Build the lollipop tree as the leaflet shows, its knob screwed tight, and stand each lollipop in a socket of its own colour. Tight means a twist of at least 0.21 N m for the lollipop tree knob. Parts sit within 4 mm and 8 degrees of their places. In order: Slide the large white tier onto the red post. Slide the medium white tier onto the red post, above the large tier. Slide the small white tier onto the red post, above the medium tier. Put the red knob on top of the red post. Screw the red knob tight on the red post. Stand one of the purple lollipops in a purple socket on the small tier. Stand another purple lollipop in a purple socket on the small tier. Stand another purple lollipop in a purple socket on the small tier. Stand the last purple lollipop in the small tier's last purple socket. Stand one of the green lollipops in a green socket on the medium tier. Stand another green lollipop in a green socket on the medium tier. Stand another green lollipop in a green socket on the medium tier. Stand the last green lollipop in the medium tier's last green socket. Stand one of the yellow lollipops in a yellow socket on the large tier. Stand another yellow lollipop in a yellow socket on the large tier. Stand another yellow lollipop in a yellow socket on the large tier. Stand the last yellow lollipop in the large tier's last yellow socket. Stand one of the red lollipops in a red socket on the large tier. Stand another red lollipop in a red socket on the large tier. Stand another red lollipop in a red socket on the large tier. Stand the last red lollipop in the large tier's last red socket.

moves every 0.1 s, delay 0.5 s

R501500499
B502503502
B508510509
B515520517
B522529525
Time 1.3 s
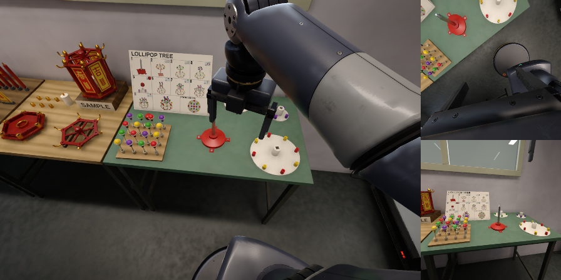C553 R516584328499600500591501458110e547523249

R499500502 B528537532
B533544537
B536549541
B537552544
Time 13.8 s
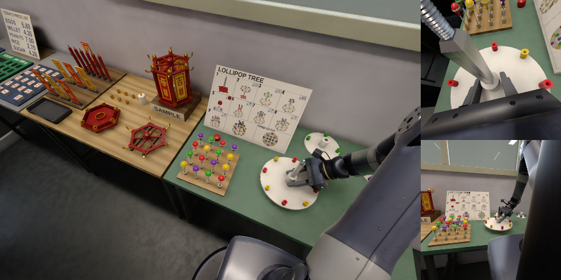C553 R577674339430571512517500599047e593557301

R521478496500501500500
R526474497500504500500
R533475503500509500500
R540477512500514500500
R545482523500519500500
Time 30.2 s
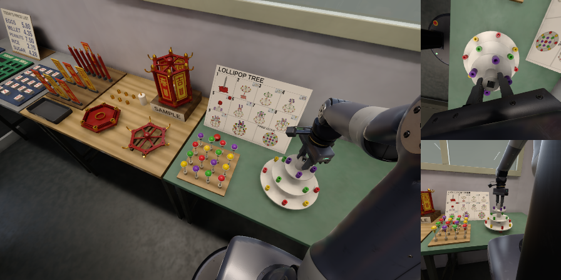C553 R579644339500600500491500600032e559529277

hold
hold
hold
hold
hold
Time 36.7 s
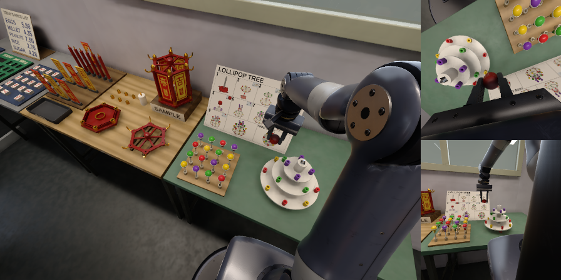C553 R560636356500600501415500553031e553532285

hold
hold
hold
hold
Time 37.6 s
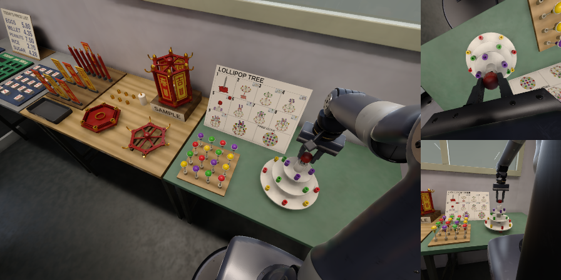C553 R579635339500600500415500552031e558528273

R500503499500499500500
R500507498
R500508498
R500507499
R500506499
R500505499500504500500
R500503499500524500500
R500502500500547500500
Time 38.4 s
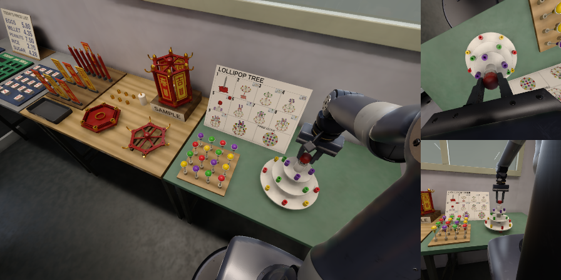C553 R579636339500600500414500551031e558528274

R500502500500558500500
R500502500500560500500
R500502500500560499500
R501502500500560499500
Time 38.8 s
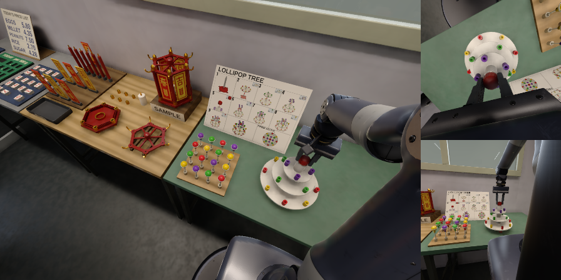C553 R579639339500600500415500553031e558529275

R501502499500560500500
R501502499500561500500
R501502499500560499500
R501502499500560499500
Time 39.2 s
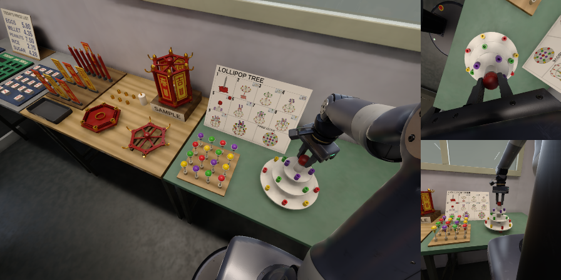C553 R579639339500600500478500597031e559529276

R501502499500560499500
R501502499500561499500
R501502498500560499500
R500502498500560499500
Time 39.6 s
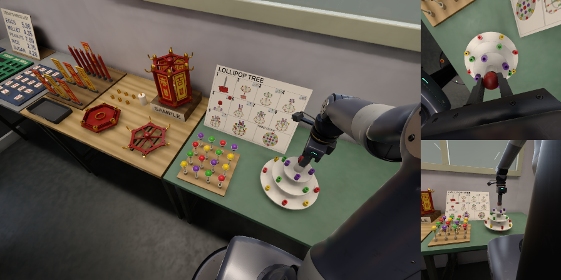C553 R579639339500600500562500578031e559529276

R500502498500560499500
R500502498500561499500
R500502498500561500500
R500502498500560500500
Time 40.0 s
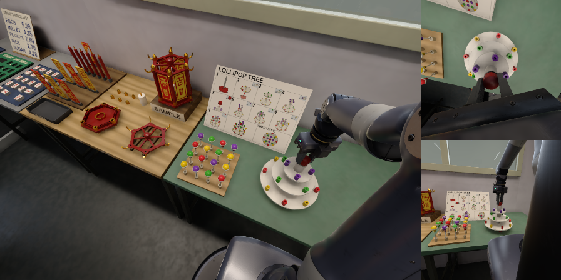C553 R579639339500600500600500500031e559529276

R500502498500560500500
R500502498500560500500
R499502499500561500500
R499502499500561500500
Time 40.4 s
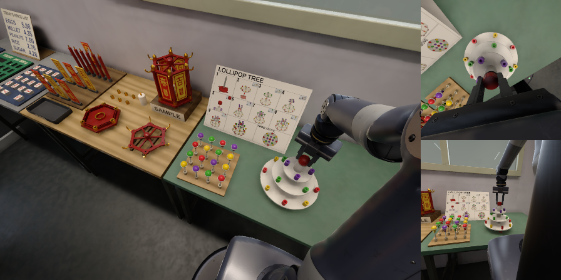C553 R579639339500600500562500422031e558529276

R499502499500561500500
R499502499500560500500
R499502499500560499500
R499502499500557499500
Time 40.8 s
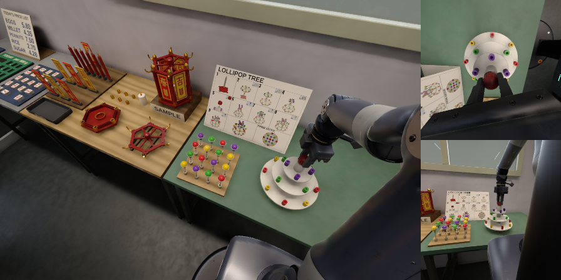C553 R580639339500600500479500402031e559529276

R500501499500536500500
R500501499500513500500
hold
hold
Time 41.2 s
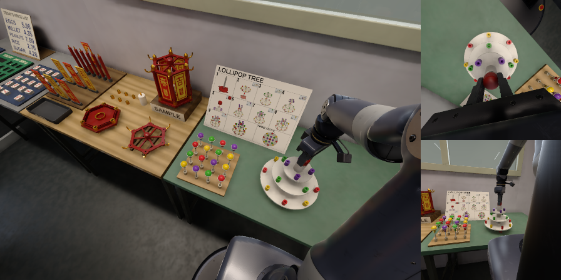C553 R579639339500600500410500456031e559529276

R500501499500500500510
hold
R500501500
hold
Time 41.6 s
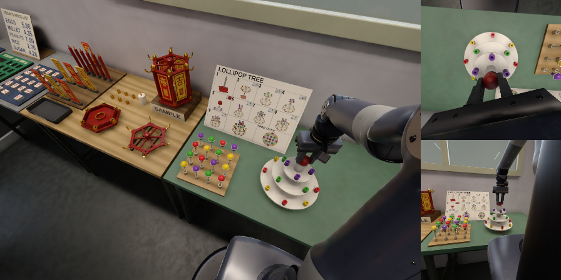C553 R579639338500600500400500509031e559529275

R500499500500496500500
R501498500500475500500
R501498500500453500500
R501499499500443500500
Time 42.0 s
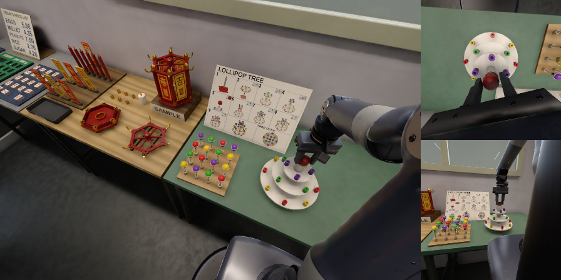C553 R579640338500600500400500509041e559529276

R500499499500441501500
R500499499500441501500
R500500499500440500500
R500500499500440500500
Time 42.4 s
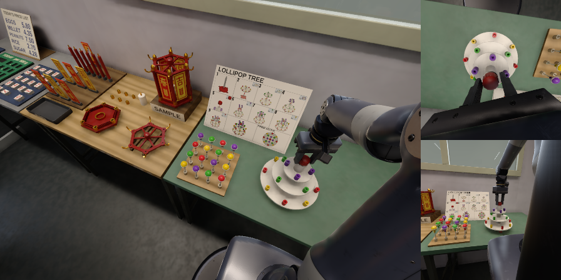C553 R579640339500600500400500493041e559529276

R500500499500440501500
R501499499500441501500
R501499499500440500500
R500500500500441500500
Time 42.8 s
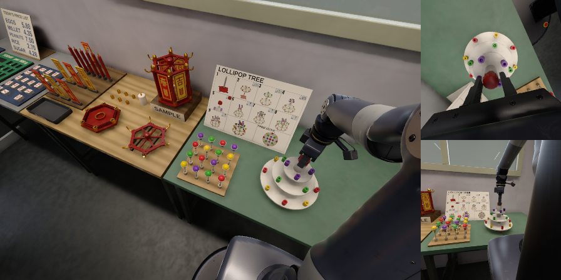C553 R579639339500600500441500419041e559529276

R500500500500441500500
R500500499500440500500
R500499499500440500500
R500499499499441500500
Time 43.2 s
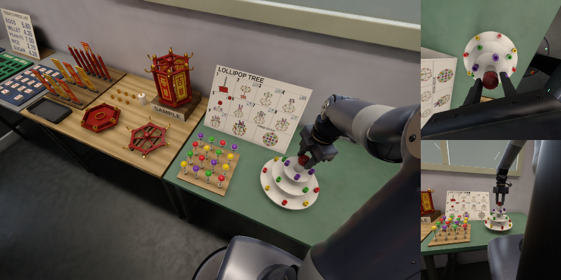C553 R579639339500600500527500404041e559529276

R501500500499440501500
R501500499500441501500
R500500499500441501500
R500499499500440500500
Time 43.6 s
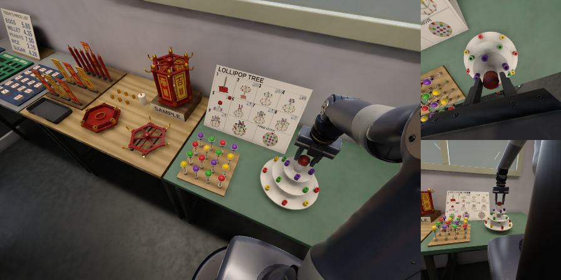C553 R579640339500600500592500462041e558529275

R500500500500440500500
R500500499500441500500
R500500499500440501500
R500499499500440501500
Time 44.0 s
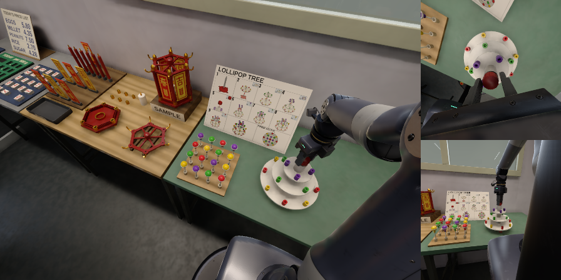C553 R579640339500600500588500548041e559529276

R501499499500440500500
R501499499500440500500
R500500499500444501478
R500500499500465501500
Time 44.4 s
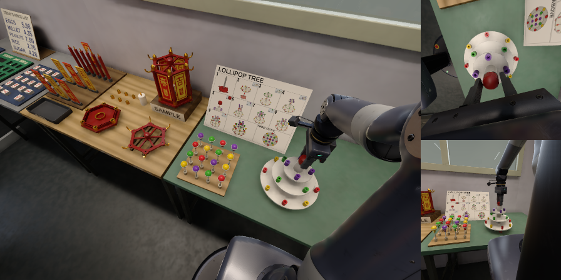C553 R579640339500600500518500598041e559529276

R500500499500488500500
hold
R500499499500504500500
R500499499500525500500
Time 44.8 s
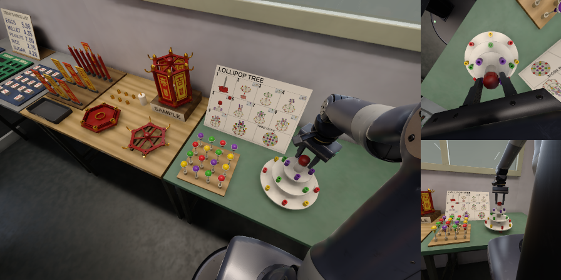C553 R579639339500600500434500575041e559529276

R500500499500548499500
R501500499500558499500
R501500499500559499500
R501500499500560499500
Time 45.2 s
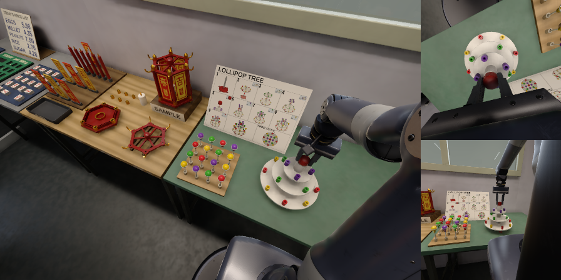C553 R579640339500600500414500551030e559529276

R501500499500560499500
R501500499500559499500
R501500499500559499500
R501500499500560500500
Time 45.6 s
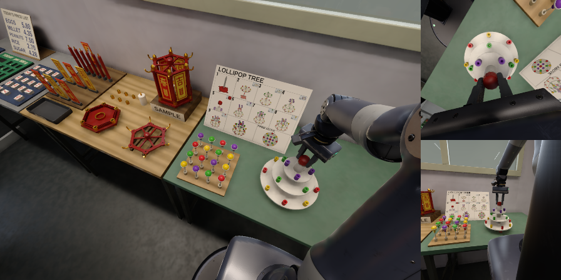C553 R579640339500600500457500590030e559529276

R500500499500560500500
R500500499500560499500
R500500499500560499500
R500500499500559499500
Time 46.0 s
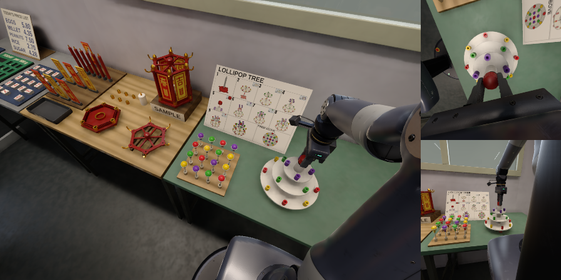C553 R579640339500600500544500590030e559529276

R501500499500559499500
R500500499500559499500
R500500499500560499500
R500500499499559499500
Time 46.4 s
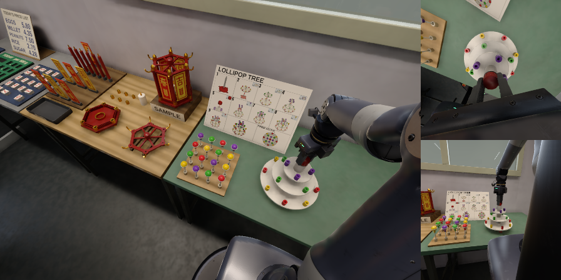C553 R579640339500600500598500522030e559529276

R500500499499560499500
R500500499499560499500
R500500499499560499500
R500500499499560499500
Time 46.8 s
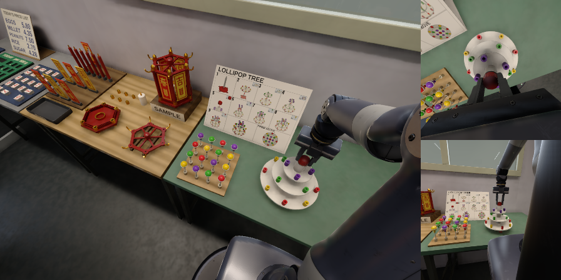C553 R579640339499600500578501437030e559529276

R500500499499560500500
R500500499499559500500
R500500499500560500500
R500500499500560500500
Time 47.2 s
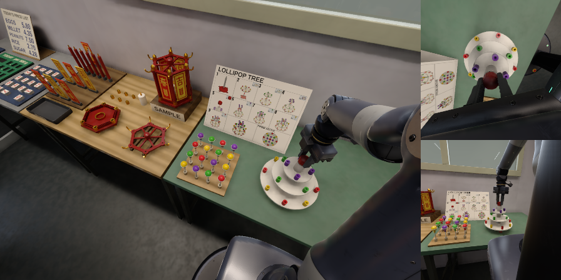C553 R579640339499600501500501400030e559529276

R500500499500556500500
R500500499500535500500
R500500499500512500500
hold
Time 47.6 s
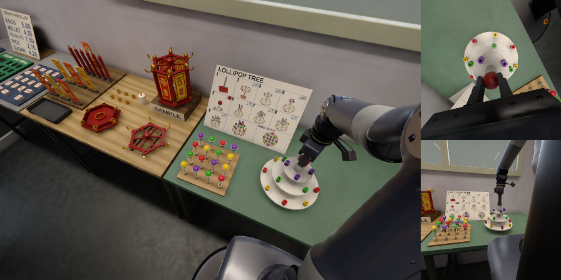C553 R579640339500600500422500438030e559529276

hold
R500500499500500500511
hold
hold
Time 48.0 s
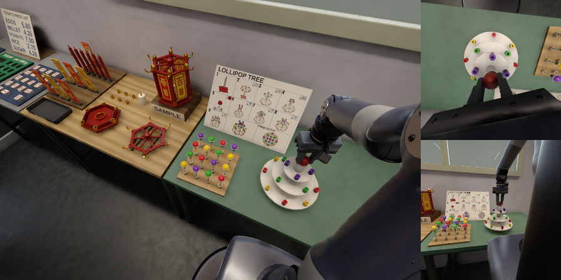C553 R579640339500600500400500507030e559529276

hold
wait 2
R501499500500496500500
R501499500500475500500
R500499499500453500500
